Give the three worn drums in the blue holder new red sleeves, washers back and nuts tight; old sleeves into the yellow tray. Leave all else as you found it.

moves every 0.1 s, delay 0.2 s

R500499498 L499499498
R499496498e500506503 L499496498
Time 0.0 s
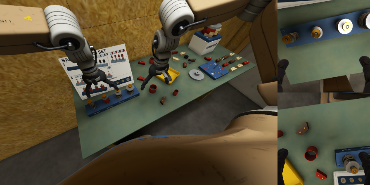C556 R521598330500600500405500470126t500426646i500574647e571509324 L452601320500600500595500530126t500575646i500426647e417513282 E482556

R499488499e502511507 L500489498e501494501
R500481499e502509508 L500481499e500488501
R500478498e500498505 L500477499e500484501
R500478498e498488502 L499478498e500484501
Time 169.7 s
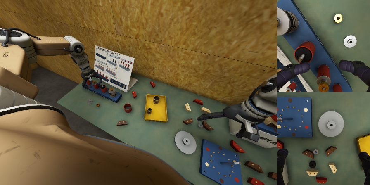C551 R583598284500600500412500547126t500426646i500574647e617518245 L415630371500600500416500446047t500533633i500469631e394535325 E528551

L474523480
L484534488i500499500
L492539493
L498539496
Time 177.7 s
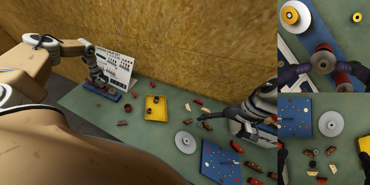C551 R583599284500600500412500547126t500426646i500574647e617518245 L425637379504600495416501446037t500527630i500473631e411542334 E528551

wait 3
L500498497
hold
hold
Li500509496
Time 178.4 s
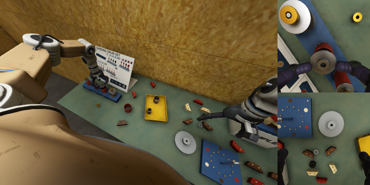C551 R583599284500600500412500547126t500426646i500574647e617518245 L425637379504600496416501446037t500527630i500473631e411542334 E528551

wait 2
L501503497
L500508497
L500508498
L500506498
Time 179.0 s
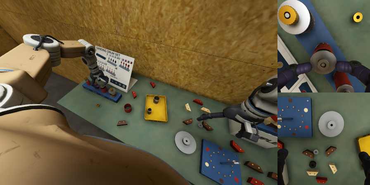C551 R583599284500600500412500547126t500426646i500574647e617518245 L425639379504600496416501446037t500527630i500473631e411542334 E528551

hold
hold
L500498498
hold
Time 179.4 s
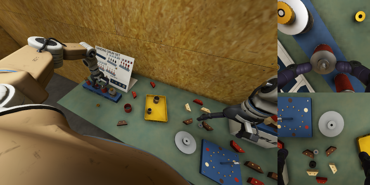C551 R583599284500600500412500547126t500426646i500574647e617518245 L425641379504600495416501446037t500527630i500473631e412545334 E528551

Lt500496499i500507497
Lt500499499i500502499
Lt500501500i500499500
Lt500504500i500497500
Lt500506500i500495500
hold
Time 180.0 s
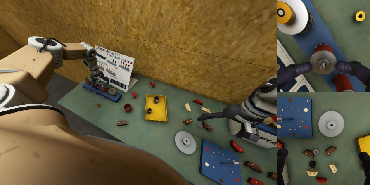C551 R583599284500600500412500547126t500426646i500574647e617518245 L425641379504600496416501446038t500527630i500473631e412545334 E528551

Lt500502500
hold
L501496498t500495500i500505500
L501487498i500505500
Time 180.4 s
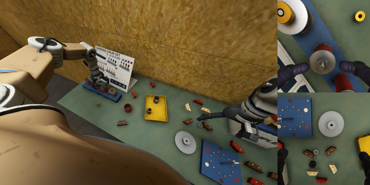C551 R583599284500600500412500547126t500426646i500574647e617518245 L425641379504600496416501446048t500533630i500468631e412545334 E528551

L500477497
L499474493t500497499i500502499
L498476487t500499500i500501500
L494484475
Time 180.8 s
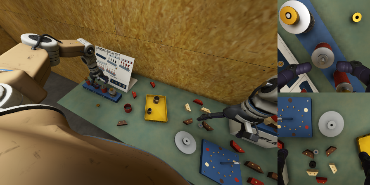C551 R583599284500600500412500547126t500426646i500574647e617518245 L425635378504600496416501446039t500528630i500473631e410542334 E528551

L491493464e468492481
L488498455
L487500450
L488506454
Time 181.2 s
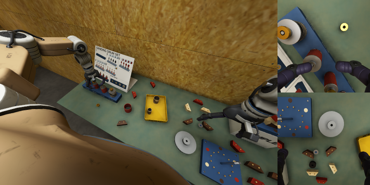C551 R583598284500600500412500547126t500426646i500574647e617518245 L421630367504600496416501446037t500527630i500473631e398537328 E528551

L490516461
L494529474
L497538485
L499539492
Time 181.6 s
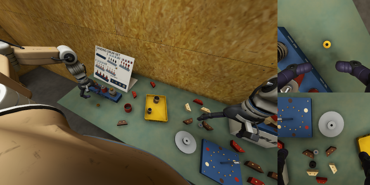C551 R583598284500600500412500547126t500426646i500574647e617518245 L417635350504600496416501446037t500527630i500473631e385538317 E528551

L499535496
L500526498
L500516499
L500507499
